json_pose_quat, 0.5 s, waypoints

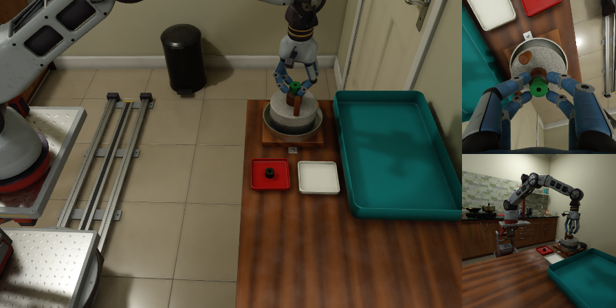R 939 260 972, 0 0 -100, -95 31 0, 24, tips 19 -20 147, 18 20 146, -18 20 146, -18 -20 147. Camera 855 -561 1624, -8 66 -75, 100 7 -5
{"arm": {"position": [0.939, 0.260, 0.972], "rotation": [0.003, 0.589, -0.808, 0.000], "gripper": 0.024, "thumb": [0.019, -0.020, 0.147], "index": [0.018, 0.020, 0.146], "middle": [-0.018, 0.020, 0.146], "ring": [-0.018, -0.020, 0.147]}}

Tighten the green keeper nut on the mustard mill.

{"arm": {"rotation": [0.003, 0.604, -0.797, 0.000], "gripper": 0.015, "thumb": [0.019, -0.015, 0.147], "index": [0.018, 0.015, 0.147], "middle": [-0.018, 0.016, 0.147], "ring": [-0.018, -0.014, 0.147]}}
